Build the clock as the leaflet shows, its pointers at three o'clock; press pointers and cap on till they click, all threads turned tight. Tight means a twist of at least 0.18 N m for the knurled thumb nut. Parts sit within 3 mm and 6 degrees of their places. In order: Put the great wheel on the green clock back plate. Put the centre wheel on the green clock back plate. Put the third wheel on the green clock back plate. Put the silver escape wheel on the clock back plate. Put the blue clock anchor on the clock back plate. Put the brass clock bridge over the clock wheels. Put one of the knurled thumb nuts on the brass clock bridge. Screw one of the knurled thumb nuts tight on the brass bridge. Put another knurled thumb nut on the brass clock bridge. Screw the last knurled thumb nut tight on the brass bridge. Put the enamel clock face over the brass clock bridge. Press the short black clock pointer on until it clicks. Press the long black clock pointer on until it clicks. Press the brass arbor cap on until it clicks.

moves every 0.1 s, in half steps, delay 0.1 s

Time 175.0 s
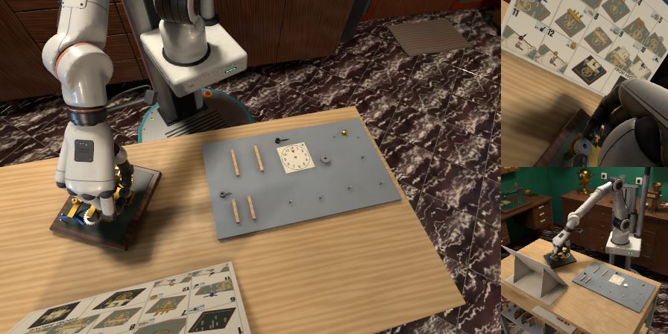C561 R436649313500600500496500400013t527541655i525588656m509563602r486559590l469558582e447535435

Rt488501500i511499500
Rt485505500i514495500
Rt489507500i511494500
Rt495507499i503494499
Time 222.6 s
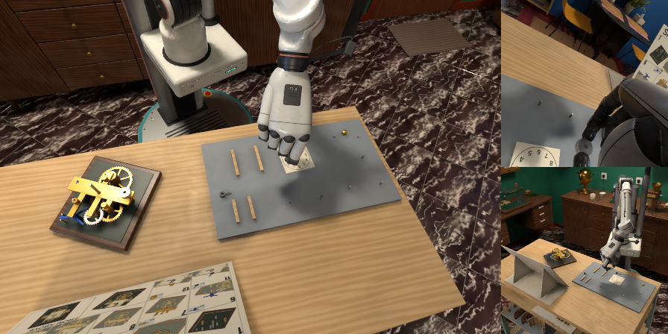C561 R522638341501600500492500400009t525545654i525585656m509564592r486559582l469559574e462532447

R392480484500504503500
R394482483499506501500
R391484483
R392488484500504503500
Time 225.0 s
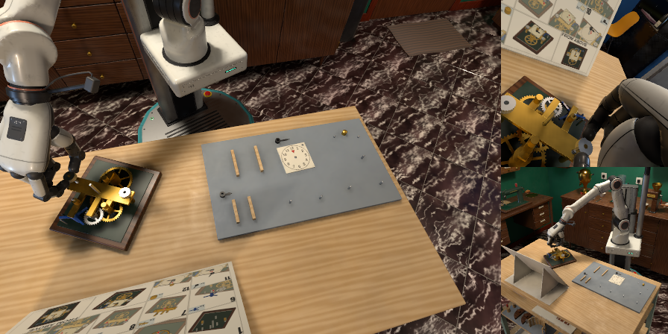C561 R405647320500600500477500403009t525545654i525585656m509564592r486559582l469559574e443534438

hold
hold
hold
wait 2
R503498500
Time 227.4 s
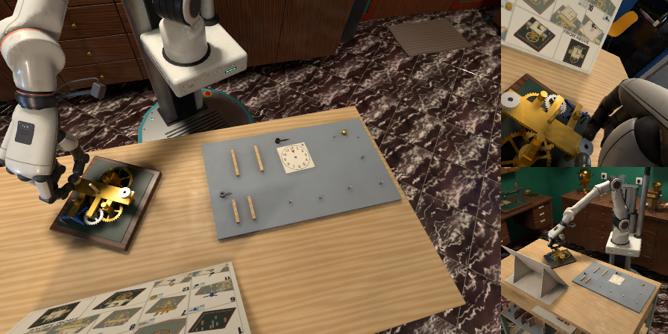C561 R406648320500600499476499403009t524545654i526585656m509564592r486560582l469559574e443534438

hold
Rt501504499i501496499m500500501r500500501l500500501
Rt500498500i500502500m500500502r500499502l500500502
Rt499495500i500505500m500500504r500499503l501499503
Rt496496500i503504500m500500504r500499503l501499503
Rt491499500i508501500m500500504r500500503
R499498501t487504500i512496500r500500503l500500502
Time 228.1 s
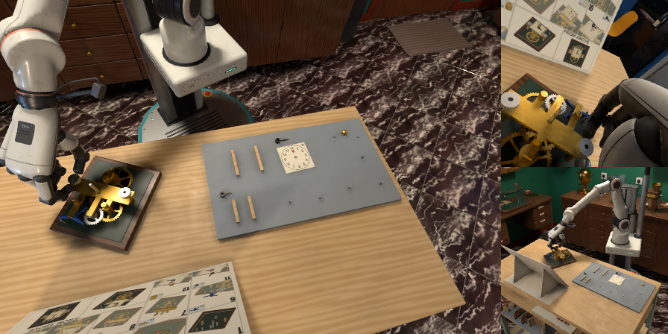C561 R406648320500600499476499403015t519541654i530589656m509564597r486559586l469558578e443534438

Rt488506500i511494500m500500502
Rt494506500i506494500m500500502r500500502l501500502
Rt501506499i501495499
Rt504507499i497494499r500500501
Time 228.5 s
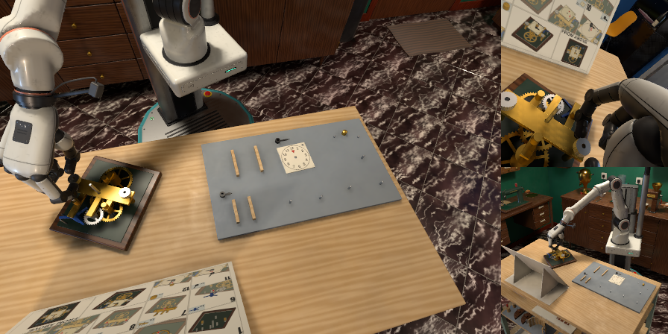C561 R405648320501600498476499403002t509549654i539581656m509564600r486559589l470558580e442534438

Rt505507499i496494498m500500501
Rt504503500i497496499r500500501l500500501
Rt505502499i497497498m500500501
Rt506501499i496497498
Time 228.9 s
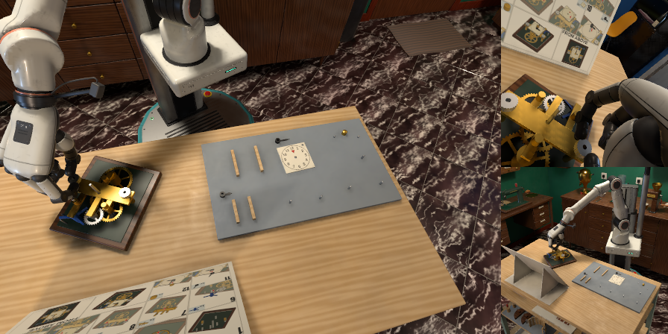C561 R405648320501600499476499403000t511551654i537581657m509563601r486559590l469558581e442534438

Rt507500499i494498498m500500501
Rt508500499i494498498
Rt509501499i494498498
Rt509502499i495497498r500500501
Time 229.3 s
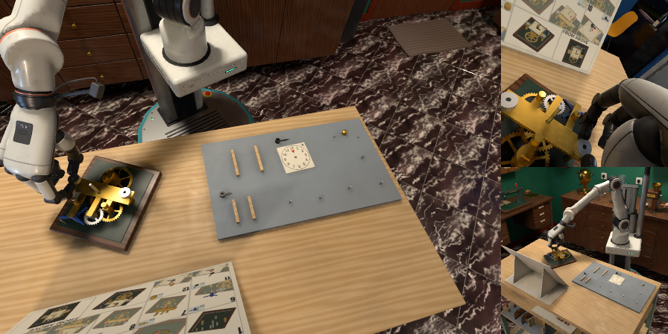C561 R405648320500600499476499403006t516546654i530584657m509563601r486559590l469558581e442534438

Rt508503499i496496498
Ri498496498
Rt503497500i499503500
Rt502495500i500505500
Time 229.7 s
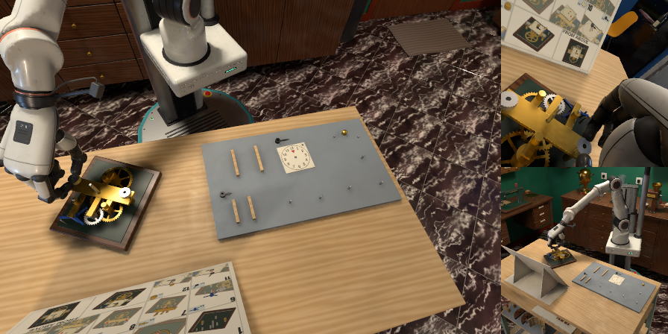C561 R405648320500600499476499403009t522544654i525585656m509564602r486559590l469558581e442534438

Rt500496500i502504500
Rt494499500i506501500
Rt489503500i511498500
Rt487506500i512495500
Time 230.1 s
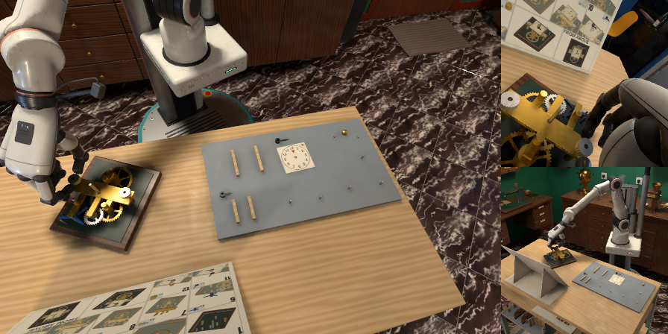C561 R406648320500600499476499403013t516542654i533588656m509564602r486559590l469558581e443534438

Rt491506500i508494500
Rt497506500i502495500
Rt502506499i498495499
Rt505507499i496494498
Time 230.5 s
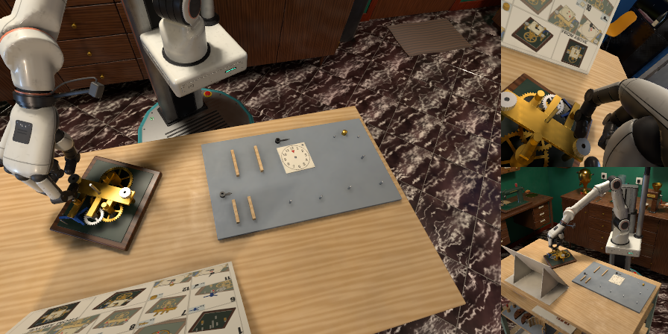C561 R405648320501600498476499403002t509550654i539582656m509563602r486559590l469558581e442534438

Rt505504499
R503502503t504502499i497496498
Rt505501499i496497498
Rt507500499i495497498
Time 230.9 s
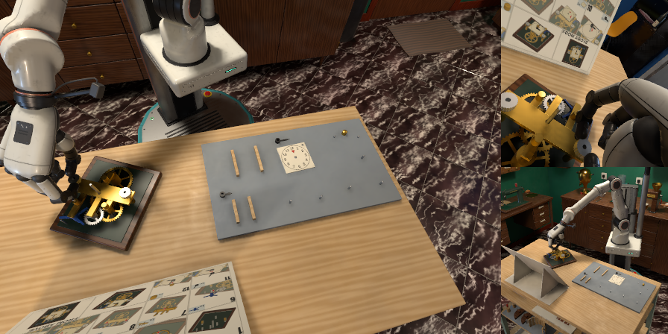C561 R406648320500600499476499403002t511550654i536582656m509563602r486559590l469558581e442534438

Rt508500499i494498498
Rt509501499i495497498
Rt509502499i495497498
Rt508503499i495497498
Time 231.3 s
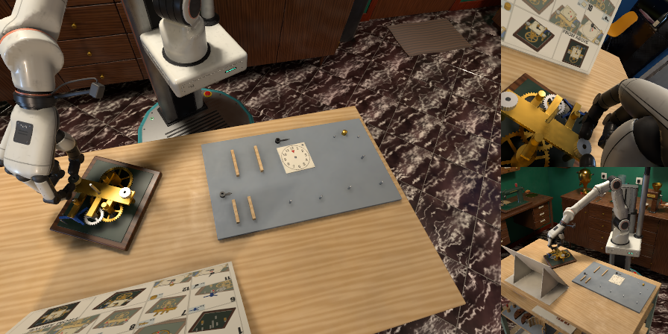C561 R405648320500600499476499403007t518546654i529584656m509563602r486559590l469558581e442534438

Rt507504498
Rt504498500i498501500
Rt503495500i500504500
Rt501495500i501505500
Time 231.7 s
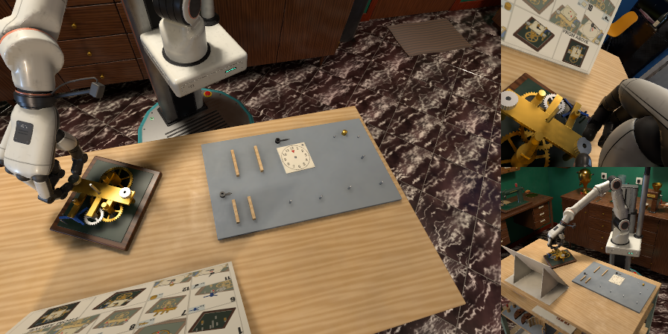C561 R406648320501600499476499403011t523543654i525587656m509564602r486559590l469558581e442534438

Rt496497500i504503500
Rt490501500i509499500
Rt486505500i512495500
Rt488506500i510494500
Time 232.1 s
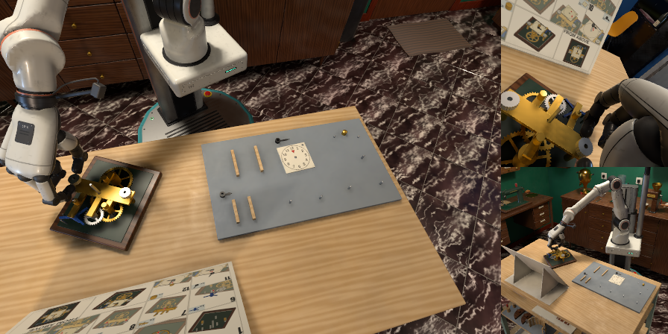C561 R406648320500600499476499403012t513542654i535587656m509564602r486559590l469558581e443534438

Rt495506500i505494500
Rt502507499i500495499
Rt505507499i497494499
Rt505505499i496495498
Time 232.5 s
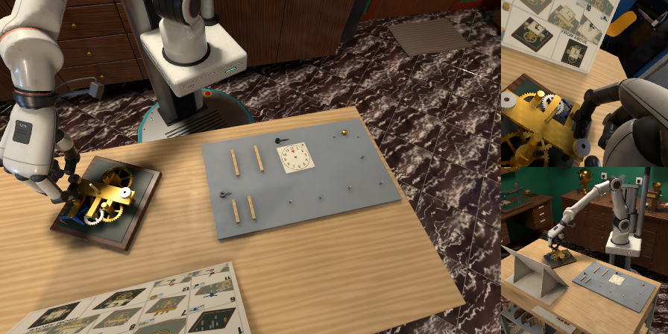C561 R405648320501600498476499403000t510551654i538580656m509564602r486559590l469558581e442534438

Rt504502500
Rt505501500i496497498
Rt506501499i495497498
Rt508500499i495498498
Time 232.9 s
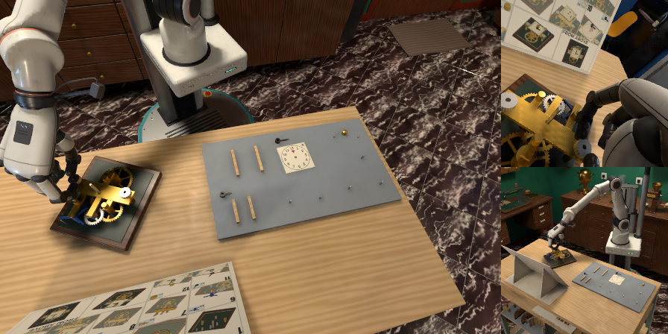C561 R406648320500600499476499403002t512550654i535582657m509564602r486559590l469558581e442534438

Rt508501499i494498498
Rt509501499i495497498
Rt509502499i495497498
Ri496496498
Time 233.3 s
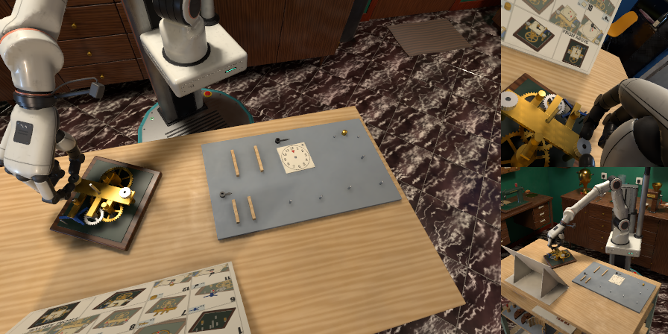C561 R405648320500600499476499403008t520545654i527584657m509564602r486559590l469558581e442534438

Rt504499500i497501500
Rt502497500i499503500
Rt501495500i500505500
Rt499496500i503503500
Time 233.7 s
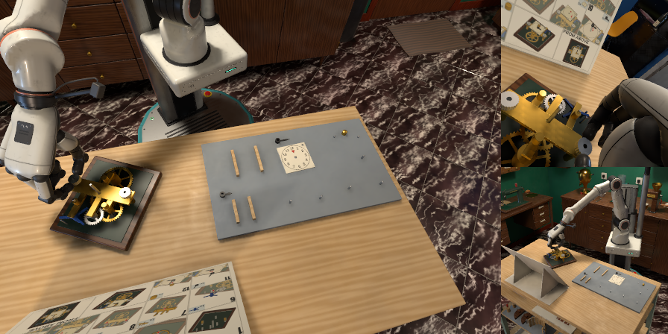C561 R406648320501600499476499403013t523542654i525588656m509564602r486559590l469558581e443534438

Rt493499500i507501500
Rt488504500i512497500
Rt487506500i512494500
Rt492506499i507494499
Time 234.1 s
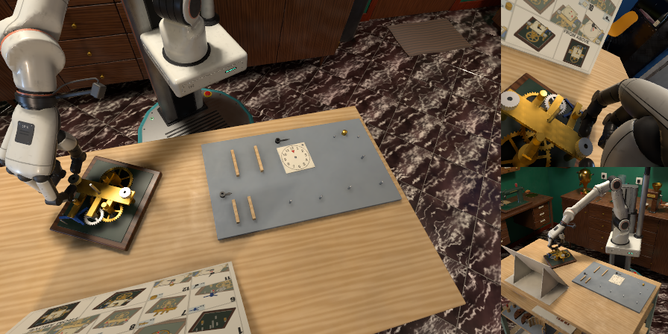C561 R405648320500600499476499403007t509545654i539583656m509564602r486559590l469558581e442534438

Rt499506499i501495499
Rt504507499i498495499
Rt505507499i496494498
Rt504503500
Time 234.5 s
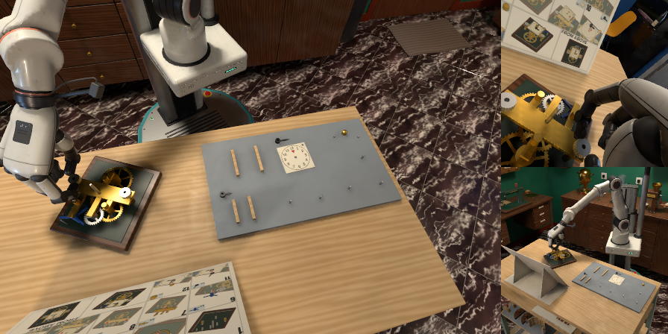C561 R405648320501600498476499403000t510551653i538581656m509564602r486559590l469558581e442534438

Rt504502500i496496499
Rt506501499i496497498
Rt507500499i495497498
Rt508500499i494498498
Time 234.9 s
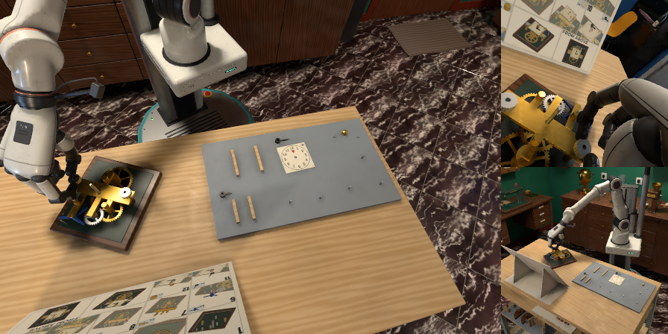C561 R405648320500600499476499403003t513549654i534583657m509564602r486559590l469558581e442534438

Rt509501499i494497498
Rt509502499i495497498
Rt508503499i496496498
Rt507504499
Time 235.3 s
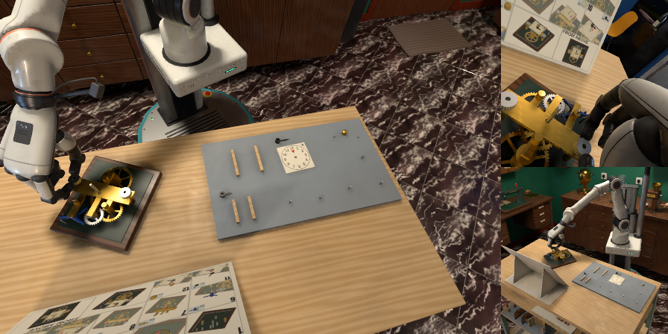C561 R405648320500600499476499403008t520545654i526584657m509564602r486559590l469558581e442534438

Rt504498500i499502500
Rt502495500i499505500
Rt500495500i501505500
Rt495498500i505502500
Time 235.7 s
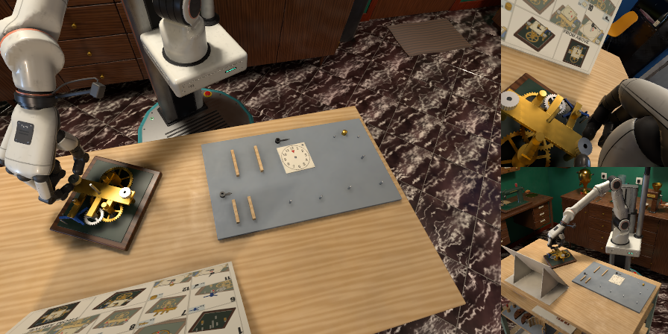C561 R406648320501600499476499403014t523541654i526589657m509564602r486559590l469558581e443534438

Rt489502500i510498500
Rt487505500i512495500
Rt490507499i509494499
Rt496506499i503494499
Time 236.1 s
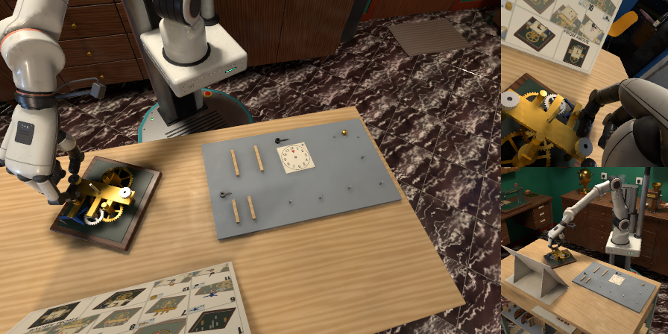C561 R405648320500600499476499403007t509545654i538584656m509564602r486559590l469558581e442534438

Rt502507499i499495499
Rt505507500i497494499
Rt505504500i496495499
Rt504502500
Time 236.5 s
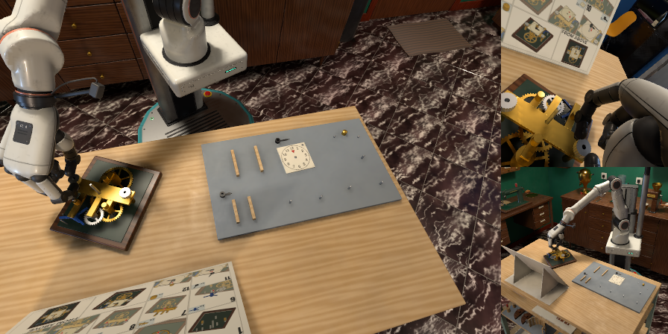C561 R405648320501600499476499403000t510551654i538581657m509564602r486559590l469558581e442534438

Rt505501499i496497498
Rt507500499i496497497
Rt508500499i495497497
Rt509500499i495497498
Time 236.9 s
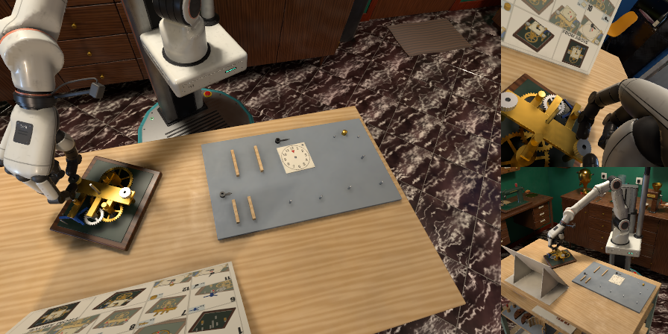C561 R405648320500600499476499403004t514549654i534583656m509564602r486559590l469558581e442534438

Rt509501499i494497498
Rt509502499i495497498
Ri496496498
Rt504499500i498501500
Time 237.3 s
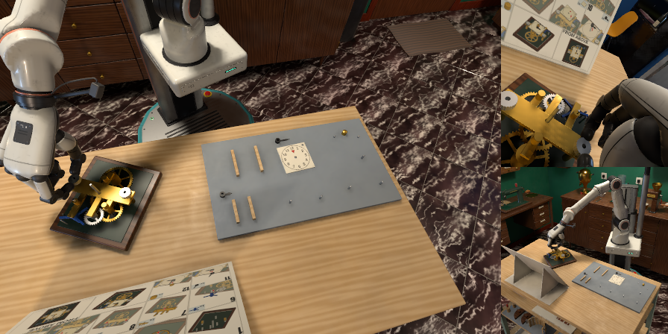C561 R405648320500600499476499403008t521545654i526585656m509564602r486559590l469558581e442534438

Rt502496500i499504500
Rt501495500i500505500
Rt497497500i503503500
Rt492500500i509500500
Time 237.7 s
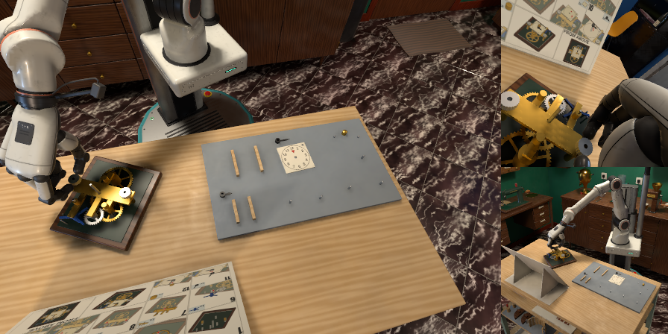C561 R406648320501600499476499403015t522540654i526589656m509564602r486559590l469558581e443534438

Rt487504500i512496500
Rt488506500i511494500
Rt494506500i506494500
Rt500506499i500495499
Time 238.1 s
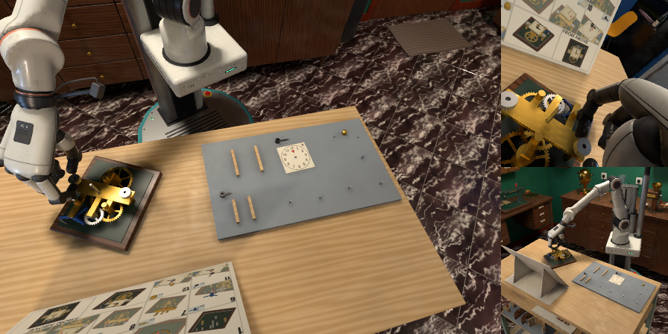C561 R405648320501600499476499403006t508546654i539583656m509564602r486559590l469558581e442534438

Rt504507499i497494499
Rt505507499i496494498
Rt504503500
Rt505502499i497497498
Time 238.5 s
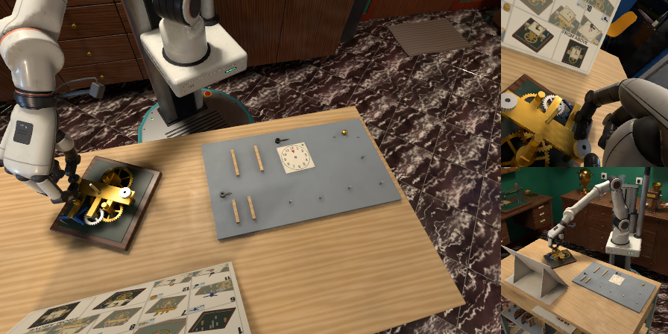C561 R406648320501600499476499403000t511551654i538581657m509564602r486559590l469558581e442534438

Rt506501499i496497498
Rt507500499i494498498
Rt509500499i494498498
Rt509501499i494497498
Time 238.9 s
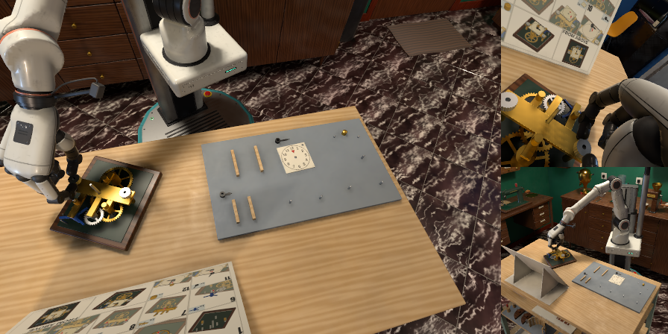C561 R405648320500600499476499403005t515548654i532583657m509564602r486559590l469558581e442534438

Rt509502499i495497498
Rt508503499i496496498
Ri498496498
R504502501t503497500i499502500
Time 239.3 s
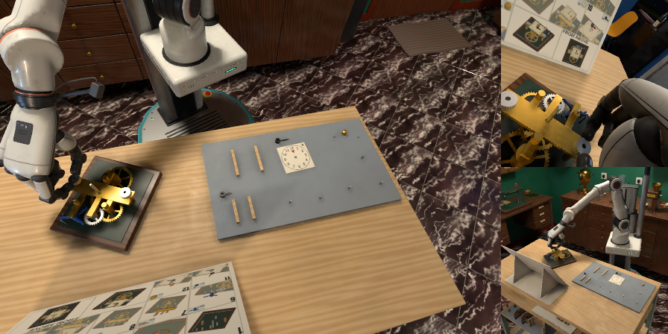C561 R405648320500600499476499403008t522545654i526585656m509564602r486559590l469558581e442534438

Rt502495500i500505500
Rt499496500i501505500
Rt494498500i506502500
Rt488503500i511497500
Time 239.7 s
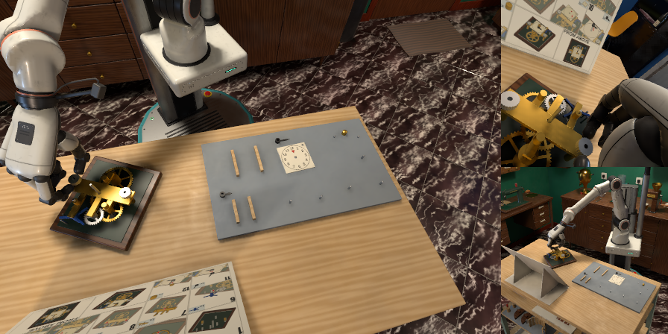C561 R406649320500600499476499403015t519541654i530589657m509564602r486559590l469558581e442534438

Rt486506500i512494500
Rt491506500i508494500
Rt498506499i503495499
Rt503507499i498495499
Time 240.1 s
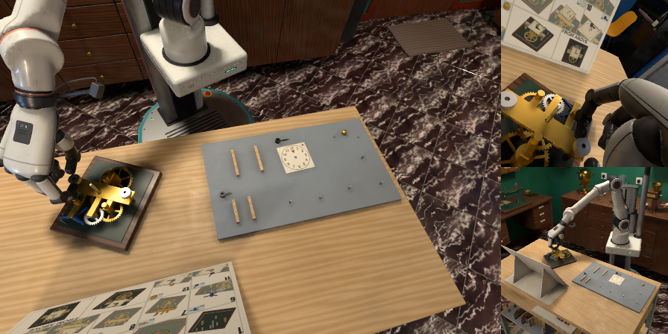C561 R405648320501600498476499403004t508547654i540582656m509564602r486559590l469558581e442534438

Rt505507499i496494498
Rt504504500
Rt505502499i497496498
Rt505501499i496497498
